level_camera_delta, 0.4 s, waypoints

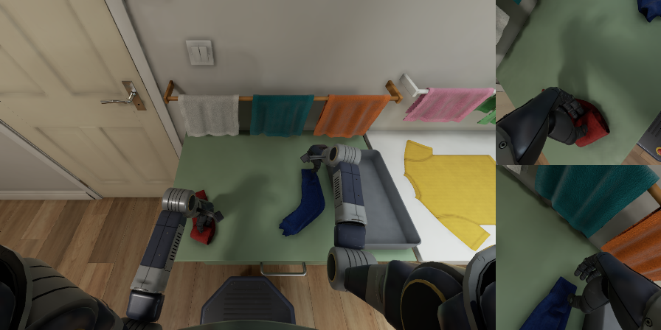R 261 681 474, 0 100 0, -5 0 100, 37, tips 15 21 124, 21 73 125, 4 73 125, -13 73 122, -28 76 109. L -157 723 237, -14 91 -39, -31 -41 -86, 21, tips 15 -29 124, 21 -65 125, 4 -65 125, -13 -65 121, -28 -67 109. Base. Head 0 55. Camera 1559, 0 82 57, 100 0 0

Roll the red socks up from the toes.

R500500500500500500501t500500500i500499500m500500500r500500500l500499500 L502501504534500487509t500505500i500494500m500494500r500495500l500494500 B500500500
